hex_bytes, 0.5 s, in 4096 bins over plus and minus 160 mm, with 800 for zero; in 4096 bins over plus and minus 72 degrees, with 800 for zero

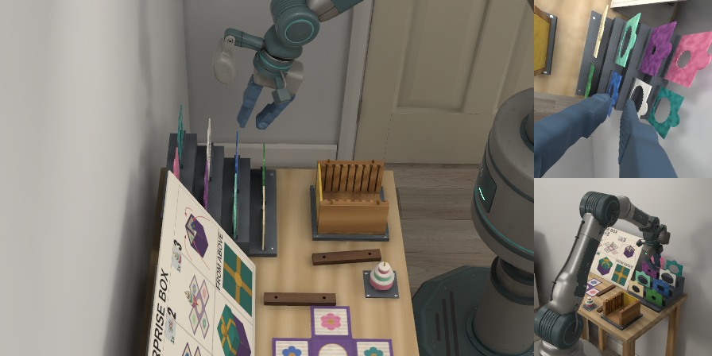R -16 1099 1217, -32 95 0, -95 -32 0, 18. Camera 2122, 2 72 69, 100 -2 0

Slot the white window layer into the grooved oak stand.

71EAF2A097E88027FFCC2
